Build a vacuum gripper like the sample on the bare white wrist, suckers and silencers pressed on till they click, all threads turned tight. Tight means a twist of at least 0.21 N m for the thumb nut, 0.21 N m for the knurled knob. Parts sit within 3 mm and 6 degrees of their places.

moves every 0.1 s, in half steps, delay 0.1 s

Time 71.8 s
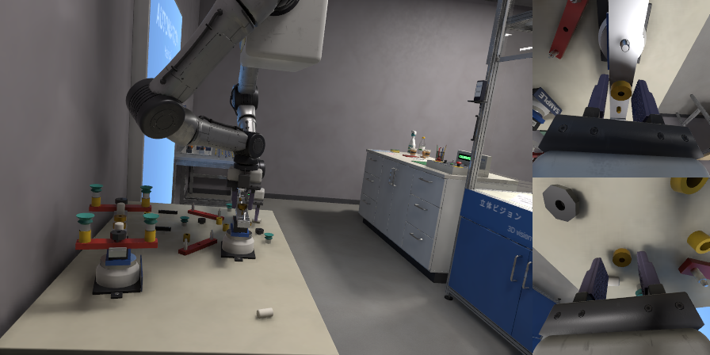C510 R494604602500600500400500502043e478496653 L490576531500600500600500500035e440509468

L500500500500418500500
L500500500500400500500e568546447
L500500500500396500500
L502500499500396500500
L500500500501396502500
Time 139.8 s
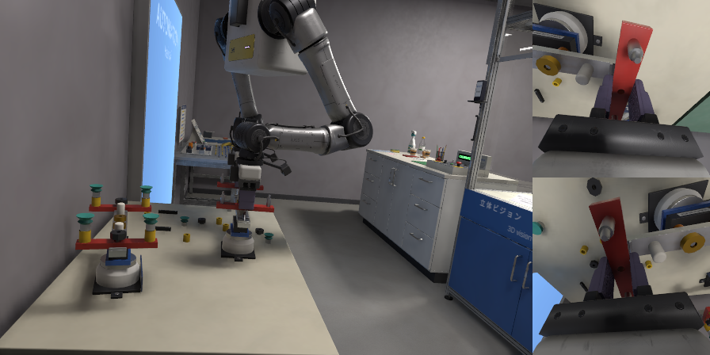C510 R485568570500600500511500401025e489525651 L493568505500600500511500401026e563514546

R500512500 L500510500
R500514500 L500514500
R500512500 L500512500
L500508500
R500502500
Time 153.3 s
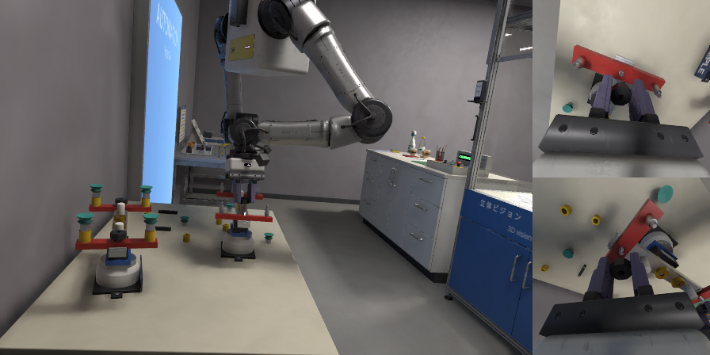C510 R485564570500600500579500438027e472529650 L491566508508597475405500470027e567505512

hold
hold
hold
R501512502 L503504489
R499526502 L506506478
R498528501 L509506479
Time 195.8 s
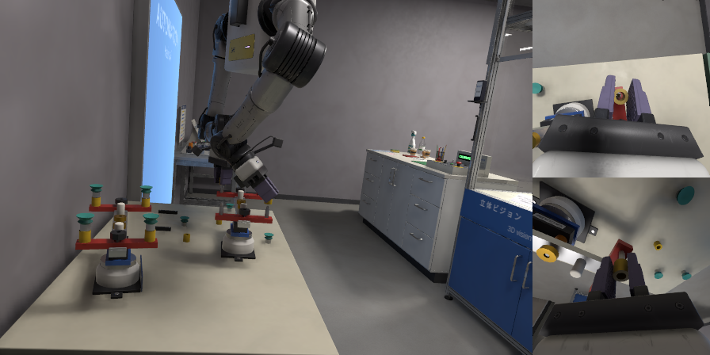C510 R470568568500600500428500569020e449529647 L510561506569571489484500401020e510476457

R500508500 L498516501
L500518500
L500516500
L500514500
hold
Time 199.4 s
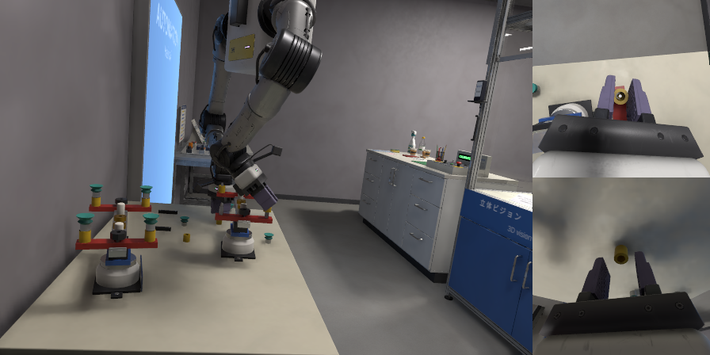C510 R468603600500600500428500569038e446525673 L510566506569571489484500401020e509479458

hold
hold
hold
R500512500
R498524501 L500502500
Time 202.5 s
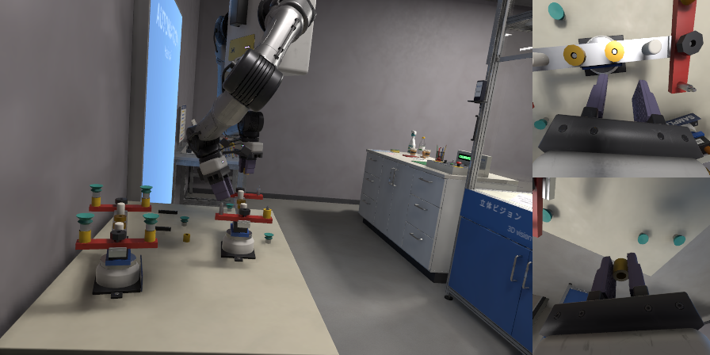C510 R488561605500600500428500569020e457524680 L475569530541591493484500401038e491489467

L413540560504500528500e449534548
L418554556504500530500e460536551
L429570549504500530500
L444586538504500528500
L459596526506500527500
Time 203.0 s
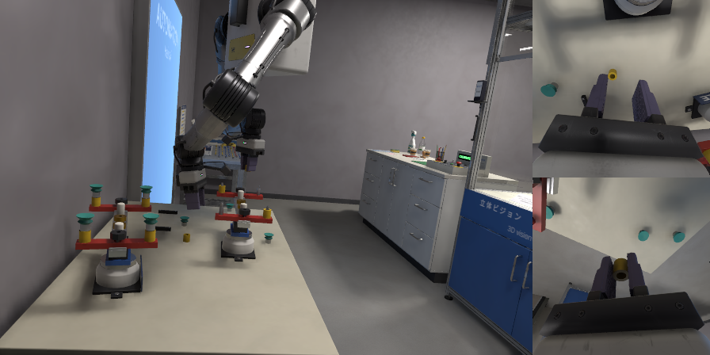C510 R489560605500600500428500569020e458524679 L453585546516599497484500401038e479500481

L477588515504500522500
R500500500 L491570505502500516500
L498544499501500510500e506514515
L501522498502500506500
hold
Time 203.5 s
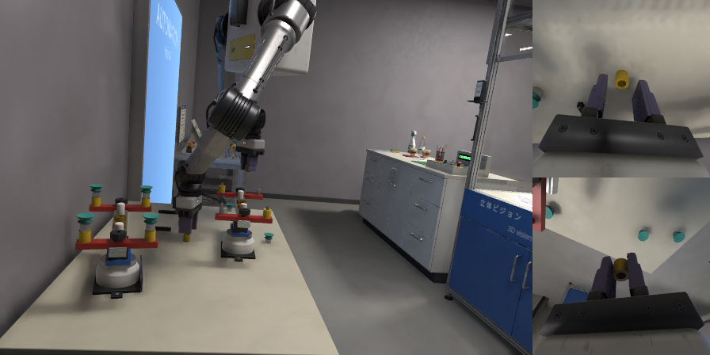C510 R489560605500600500428500569020e458524680 L449603549501600500485500401038e481509491

hold
hold
hold
L498512499
L498524499
L498528501
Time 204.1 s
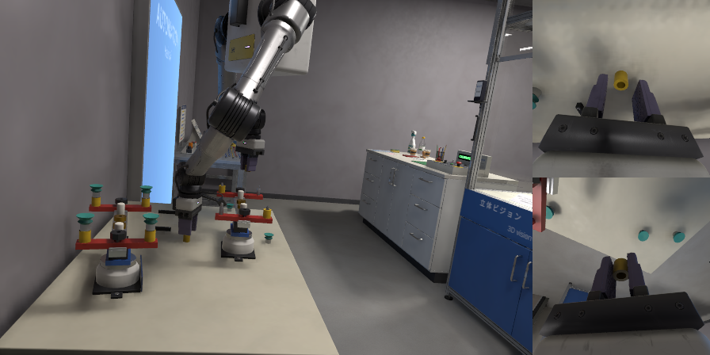C510 R489560605500600500428500569020e458524680 L448604548500600500485500401038e481509491

L500526500
L501518502
L501508502
hold
L499500498
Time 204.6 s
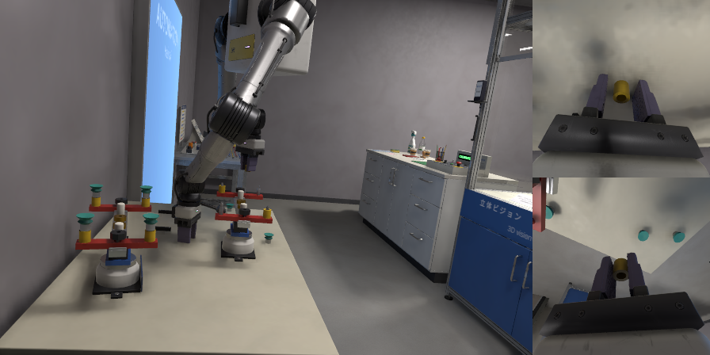C510 R489560605500600500428500569020e458524680 L448610548500600500485500401038e481511495

L500500500500500500462
hold
L500500500
hold
hold
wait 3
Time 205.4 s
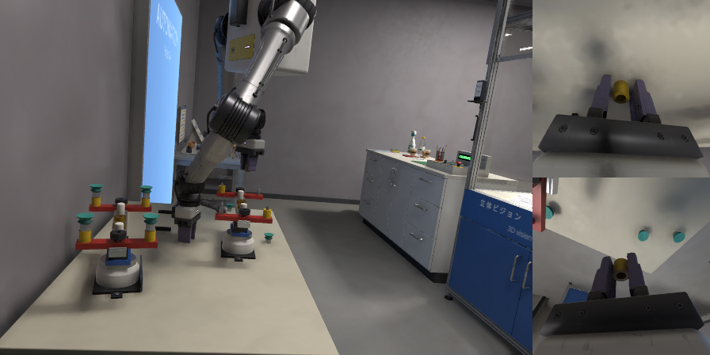C510 R489560605500600500428500569020e458524680 L448610548500600500485500401025e481511495

hold
hold
R501500496 L500496500
R507500479 L500478500
R513500459 L499456498
R524500431e524520429 L499428496e496472462
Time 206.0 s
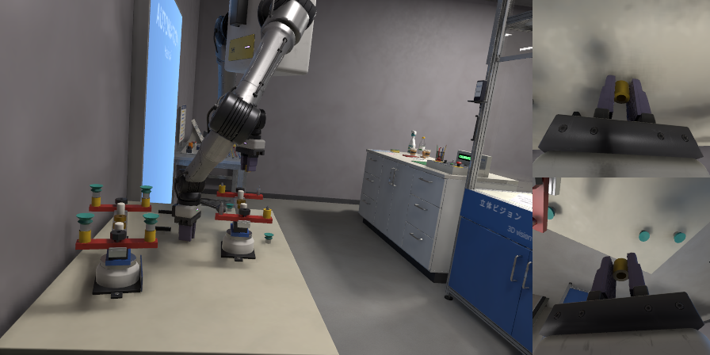C510 R490560602500600500428500569020e460525675 L448607549500600500485500401020e482510492

R530500413 L503408495e497464451
R531498404 L512402482e507458444
R532498408 L522408467e520454438
R526500424 L533420449e534450435
R518500445 L542434436e548446433
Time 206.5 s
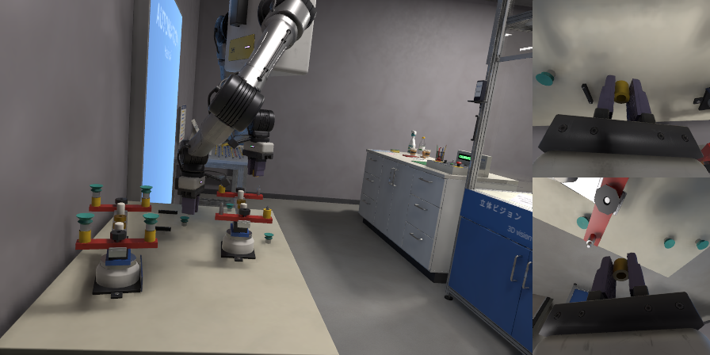C510 R497560580500600500428500569020e468529655 L451585545500600500485500401020e483501480

R511498466 L548446426
R505500482 L551456421
R502502491 L554462418
R503500495 L554462418
L554462418e572428455
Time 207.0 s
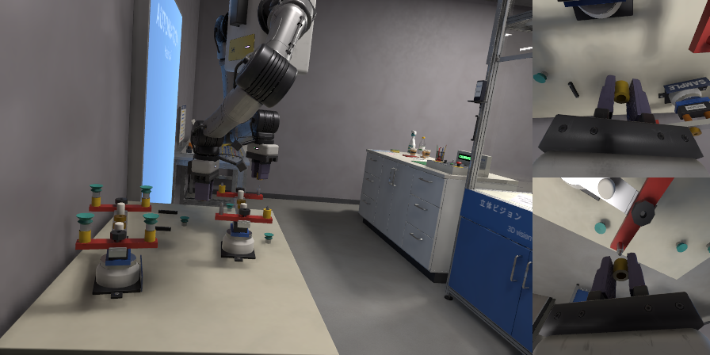C510 R500560571500600500428500569020e471529646 L463570525500600500485500401020e500485463

L551464423
L540472437
L531480454
L519486470
L510492483
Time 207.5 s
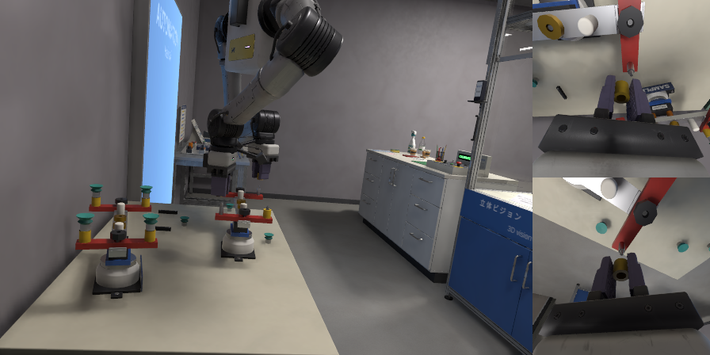C510 R501560571500600500428500569020e471529646 L476561506500600500485500401020e518468454

L504496493
L503498497
L501500498
hold
hold
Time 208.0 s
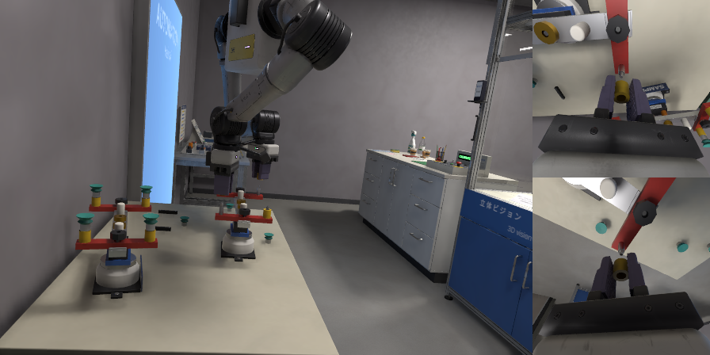C510 R501560571500600500428500569020e471529646 L477560503500600500485500401020e521466453

hold
R498512501 L500512500
R498522501 L500524500
R498524501 L501524502
R499520498 L500520500
R500518500 L500518500
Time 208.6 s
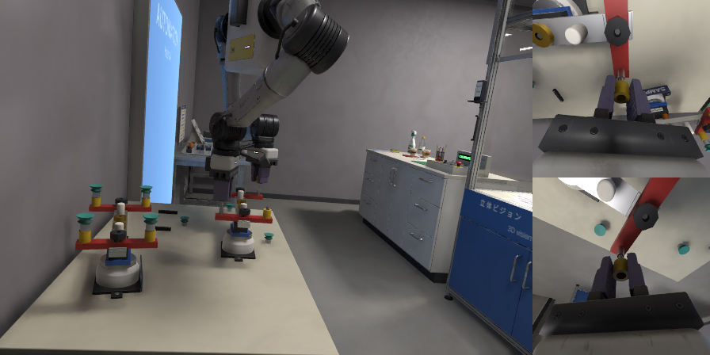C510 R500564571500600500428500569020e471529647 L477564504500600500485500401020e519469454

R500518500 L500518500
R500516500 L500516500
R500514500 L500514500
R500508500 L500508500
hold
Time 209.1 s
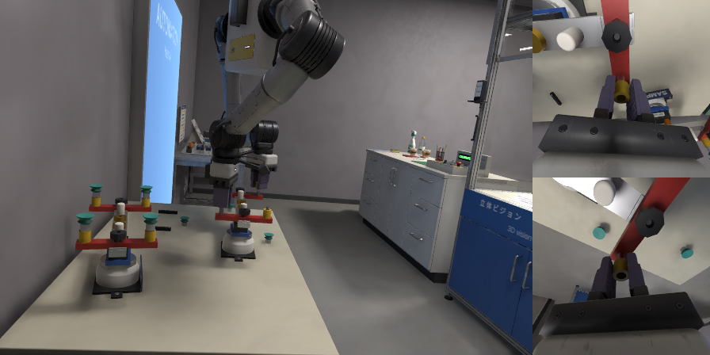C510 R500569571500600500428500569020e470529647 L477569504500600500485500401020e518471455

hold
R500512500 L500510500
R500522500 L500522500
R500522500 L500522500
R500514500500500500513 L500516500500500500513
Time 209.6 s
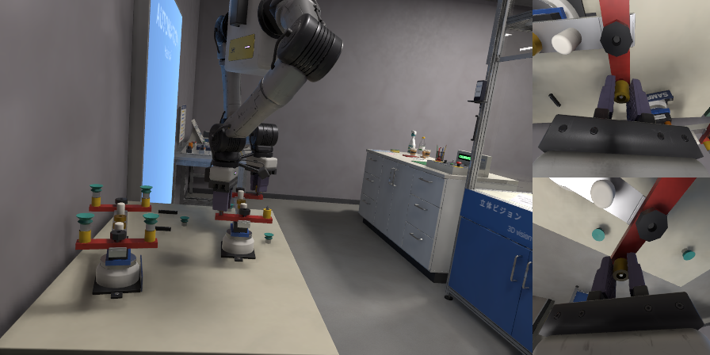C510 R500572571500600500428500569020e470529647 L477572504500600500485500401020e517473456

R500508500
hold
hold
hold
hold
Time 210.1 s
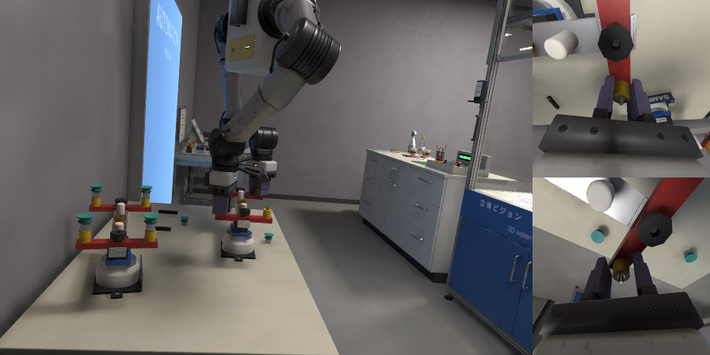C510 R500573571500600500428500569033e470529647 L477573503500600500485500401026e517474456

R500496500 L500496500
R500476500 L500478500
R500452500500500500516 L500456500500500500516e507474490
R500432500e500500492 L498448501e507470490
R498430507 L494454508
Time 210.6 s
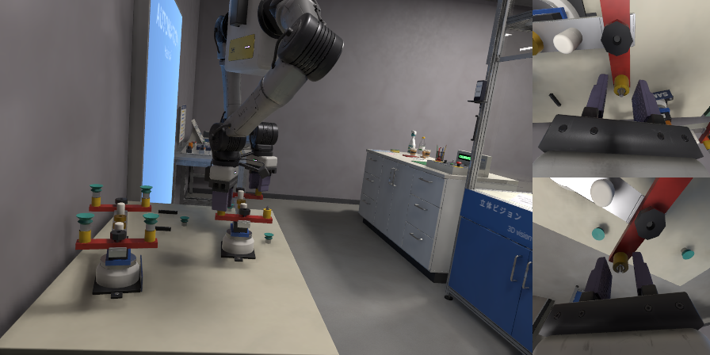C510 R500566571500600500428500569033e471529647 L477567504500600500485500401046e519469454

R488462532 L484476538
R479500564 L470502571
R468532586 L458518593
R468548592e456490593 L455524598e415572538
R468556592 L455528598
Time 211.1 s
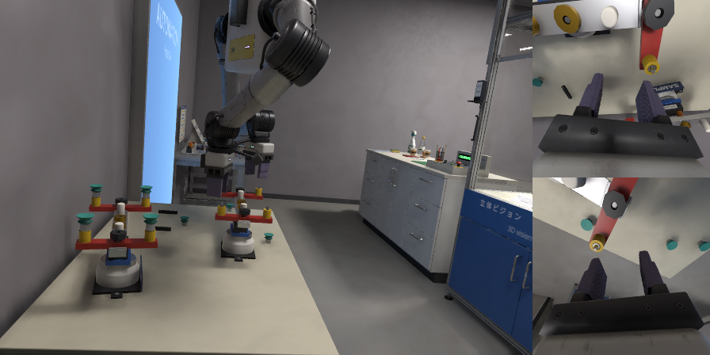C510 R496562583500600500428500569049e467529658 L471564517500600500485500401049e510477457

R465558591 L453530598
R470558592 L457530597
R470556592 L457528597e426562571
R467556590 L455528598e427556574
R465558591 L455528598e435554580
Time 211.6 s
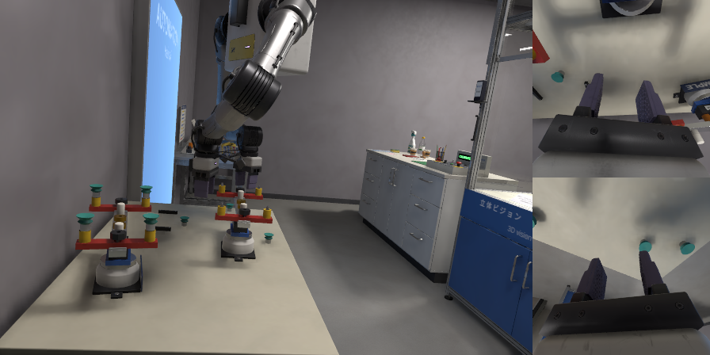C510 R487577608500600500428500569049e456523683 L459572543500600500485500401049e489496473

R467558590 L457528597e443550585
R469556590 L455528598e446544590
R467556590 L456534595e452540595
R469554588 L459542592e460534594
R474546576 L463558583e470532594
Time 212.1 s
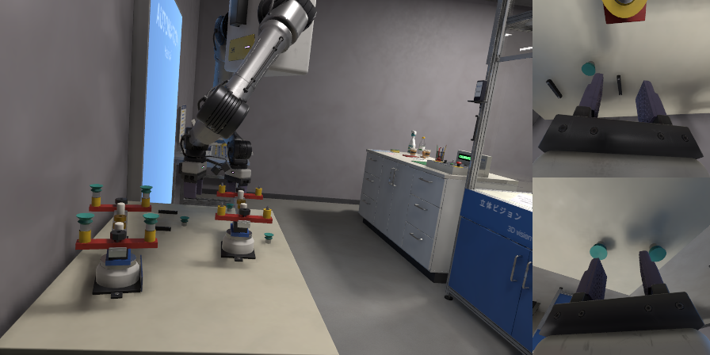C510 R478593633500600500428500569049e447512700 L447580570500600500485500401049e473509497

R481536557 L469572567e482530590
R489524534 L481576543e493524572
R494512516 L489568522
L495546505
L500524500
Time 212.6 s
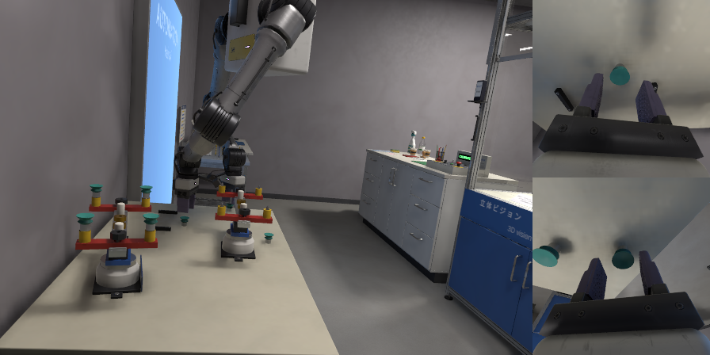C510 R473602646500600500428500569049e443507705 L439599586501600500485500401049e468516519

R500500500 L501510498
hold
L500500500
hold
R500502500 L500502500
R500512500 L498512501
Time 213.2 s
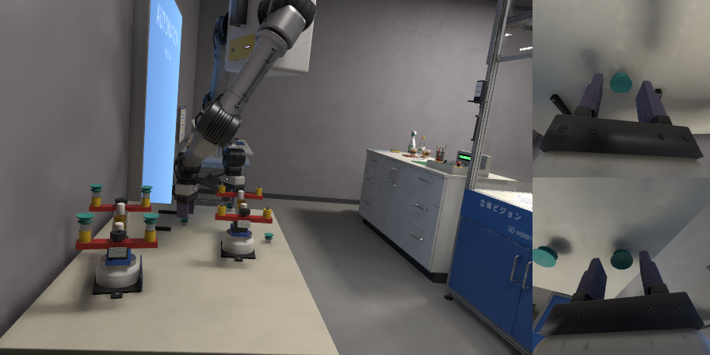C510 R473602647500600500428500569049e443507706 L439602586500600500485500401049e469517521

R500522500 L498522501
R498526501 L498526501
R498526501 L500524500
R500518500 L500518500
R502508499 L500510500
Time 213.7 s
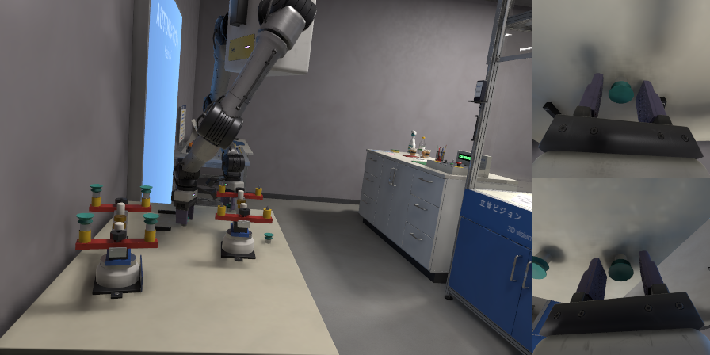C510 R473608647500600500428500569049e445509703 L439608586500600500485500401049e470518524

R500504500
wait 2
R500498500500500500460 L500500500500500500460
R500500500500500500460 L500500500500500500460
R500500500500500500460 L500500500500500500460
hold
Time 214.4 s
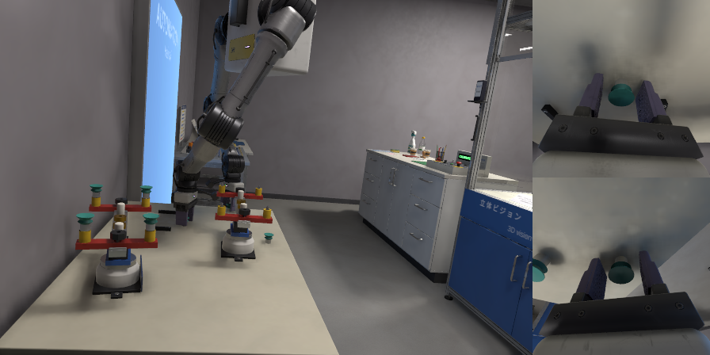C510 R473608647500600500428500569049e445510703 L439608587500600500485500401049e470518525

R500500500500500500460 L500500500500500500460
R500500500500500500467 L500500500500500500466
hold
hold
R500498500 L500496500
R502488499 L500476500
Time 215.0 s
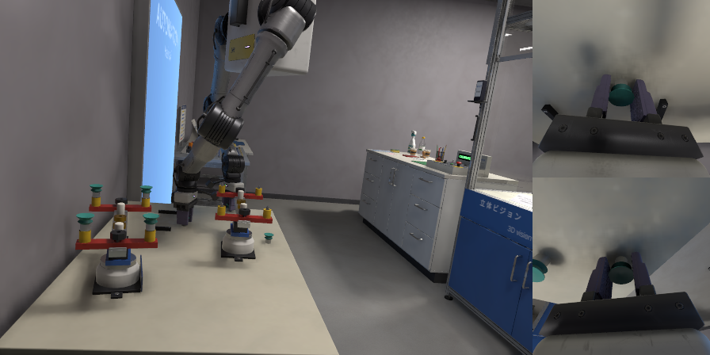C510 R473608647500600500428500569030e445510703 L439608587500600500485500401031e470518525

R504474493e491496505 L499450498e489488470
R512462468 L502424491e486480452
R520452438 L507408479e489476439
R531448419 L522414452
R531446410 L534430428
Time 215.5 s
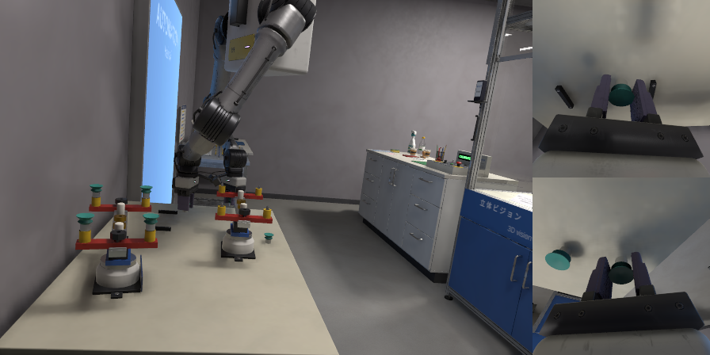C510 R476600640500600500428500569030e445511702 L440593585500600500485500401031e468515515

R532446408 L542448411
R533446410e526536443 L544460407e538464406
R533446410e526536437 L546466404e542460407
R531446410e531536431 L543466403e550456411
R533446410 L545468402e555452416
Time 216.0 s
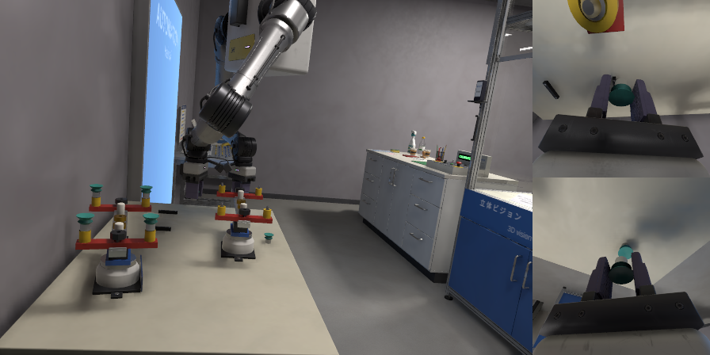C510 R484585615500600500428500569030e452520688 L450578562500600500485500401031e477506489

R533446410 L545468402e560446419
R533444410 L543468403e564442424
R535444409 L544468405e568438431
R533446410 L546468404e571432436
R531448412 L545468402e576428444
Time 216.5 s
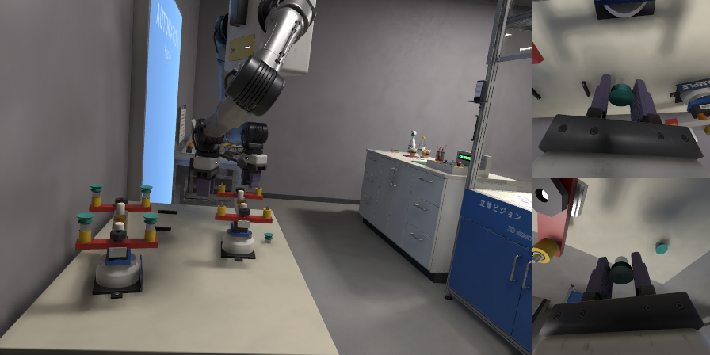C510 R493570591500600500428500569030e462528666 L462569535500600500485500401031e494490467

R527456426 L543468403e580424451
R521466442 L542468407e578424459
R513478463 L536472421
R507486479 L528478438
R502494493 L518488462
